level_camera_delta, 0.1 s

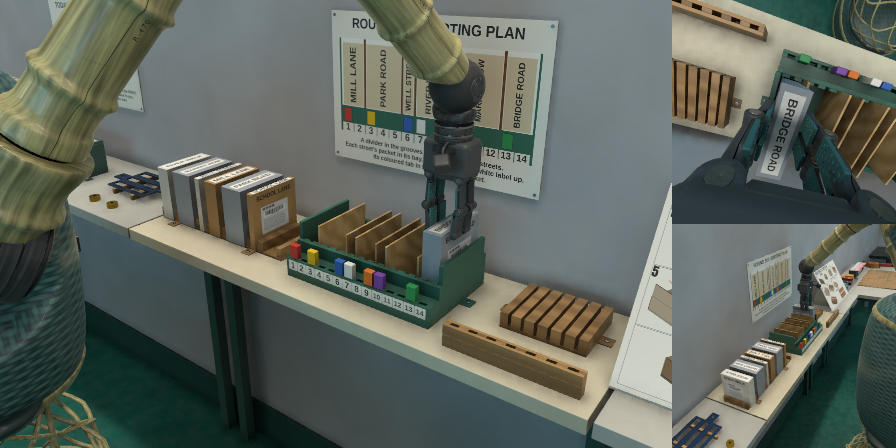R 179 433 983, -1 100 0, -77 -1 63, 35. Base. Camera 585, -1 40 92, 100 3 0

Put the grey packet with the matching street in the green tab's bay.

R499512500500500500497 B500500500
